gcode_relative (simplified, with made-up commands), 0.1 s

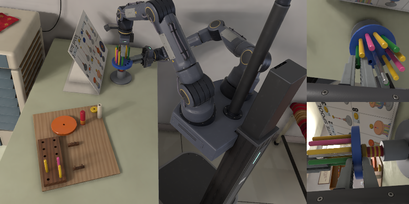R 577 110 110, 19 98 0, 0 0 -100, 14. L 561 186 194, 0 0 -100, 80 -60 0, 8. Base. Camera -441 1001 1100, 49 -54 -69, -64 -75 14

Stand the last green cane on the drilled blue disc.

T1 G91 G1 X0.0 Y0.0 Z0.0 A0.0 B0.0 C0.0 S0.2
T2 G91 G1 X-0.4 Y-0.1 Z-1.6 A0.0 B0.0 C0.0 S0.0
